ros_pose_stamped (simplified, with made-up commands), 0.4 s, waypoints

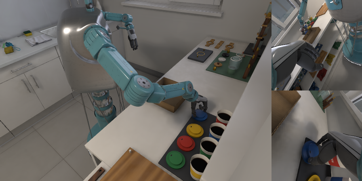R 521 -440 33, 6 -25 -97, 98 18 1, 35, tips 15 12 124, 15 80 125, 6 44 68. L 327 248 164, 0 0 -100, -18 98 0, 29, tips 15 -25 124, 21 -69 125, 4 -69 125. Base. Camera 53 -985 743, 16 76 -63, 96 -27 -7
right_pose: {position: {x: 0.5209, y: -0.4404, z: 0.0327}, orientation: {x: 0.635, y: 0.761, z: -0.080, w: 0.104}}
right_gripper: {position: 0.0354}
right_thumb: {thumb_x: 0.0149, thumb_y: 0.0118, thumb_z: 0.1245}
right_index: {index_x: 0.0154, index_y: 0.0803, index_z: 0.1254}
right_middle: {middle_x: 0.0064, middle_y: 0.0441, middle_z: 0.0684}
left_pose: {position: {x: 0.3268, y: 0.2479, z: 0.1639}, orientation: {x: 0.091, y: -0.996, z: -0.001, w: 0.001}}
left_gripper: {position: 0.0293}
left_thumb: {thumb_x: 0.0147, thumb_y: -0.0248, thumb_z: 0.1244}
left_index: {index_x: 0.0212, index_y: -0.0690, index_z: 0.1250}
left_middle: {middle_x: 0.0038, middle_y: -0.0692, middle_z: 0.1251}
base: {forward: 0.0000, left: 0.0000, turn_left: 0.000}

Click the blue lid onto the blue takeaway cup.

right_pose: {position: {x: 0.5161, y: -0.4474, z: 0.0719}, orientation: {x: 0.632, y: 0.764, z: -0.077, w: 0.108}}
right_gripper: {position: 0.0209}
right_thumb: {thumb_x: 0.0158, thumb_y: 0.0219, thumb_z: 0.1236}
right_index: {index_x: 0.0162, index_y: 0.0698, index_z: 0.1245}
right_middle: {middle_x: 0.0064, middle_y: 0.0441, middle_z: 0.0645}
left_pose: {position: {x: 0.3269, y: 0.2478, z: 0.1639}, orientation: {x: 0.091, y: -0.996, z: -0.001, w: 0.001}}
left_gripper: {position: 0.0296}
left_thumb: {thumb_x: 0.0149, thumb_y: -0.0246, thumb_z: 0.1244}
left_index: {index_x: 0.0213, index_y: -0.0690, index_z: 0.1250}
left_middle: {middle_x: 0.0038, middle_y: -0.0691, middle_z: 0.1251}
base: {forward: 0.0001, left: -0.0001, turn_left: 0.000}
